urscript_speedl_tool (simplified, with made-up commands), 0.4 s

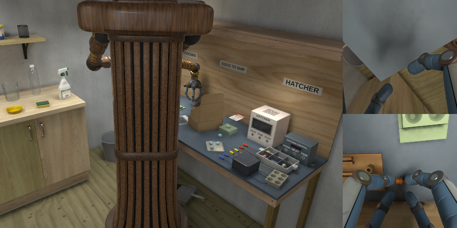R 223 945 2392, 0 100 0, 10 0 99, 34, tips 0 -27 179, 27 0 179, 0 27 179, -27 0 178. L -256 839 2323, 1 100 0, 78 -1 -62, 46, tips 0 32 163, 144 0 159, 0 -33 163, -146 0 157. Base. Camera 1858, 1 42 91, 100 -3 0

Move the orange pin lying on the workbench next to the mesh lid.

right: speedl(in_tool([-0.016, 0.013, 0.023, 0.00, 0.00, 0.00]), a=5)
right: rq_move(210)
right: set_thumb([0.000, 0.000, 0.000])
right: set_index([0.000, 0.000, 0.000])
right: set_middle([0.000, 0.000, 0.000])
right: set_ring([0.000, 0.000, 0.000])
left: speedl(in_tool([0.000, 0.001, 0.000, 0.00, 0.00, 0.00]), a=5)
left: rq_move(195)
left: set_thumb([0.000, 0.000, 0.000])
left: set_index([0.000, 0.000, 0.000])
left: set_middle([0.000, 0.000, 0.000])
left: set_ring([0.000, 0.000, 0.000])
set_base([0.000, 0.000, 0.000])
